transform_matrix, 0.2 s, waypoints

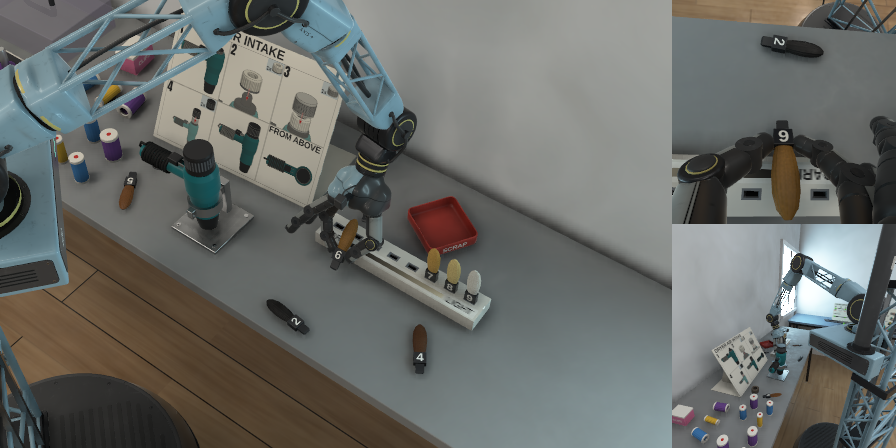R 654 58 66, -35 -23 -91, -62 78 4, 20, tips 0 -23 175, 30 103 173, 0 20 178, -30 103 172. Base. Camera 343 -1031 1456, 17 63 -76, 97 -25 1
matrix: -0.700 -0.624 -0.347 0.654 -0.582 0.780 -0.230 0.058 0.414 0.041 -0.909 0.066; gripper: 0.020; thumb: 0.000 -0.023 0.175; index: 0.030 0.103 0.173; middle: 0.000 0.020 0.178; ring: -0.030 0.103 0.172
base: 0.000 0.000 0.000

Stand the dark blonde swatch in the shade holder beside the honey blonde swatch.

matrix: -0.758 -0.632 -0.160 0.681 -0.626 0.774 -0.094 0.039 0.183 0.028 -0.983 0.087; gripper: 0.004; thumb: 0.000 -0.020 0.174; index: 0.030 0.102 0.173; middle: 0.000 0.014 0.177; ring: -0.030 0.101 0.173
base: 0.000 0.000 0.001
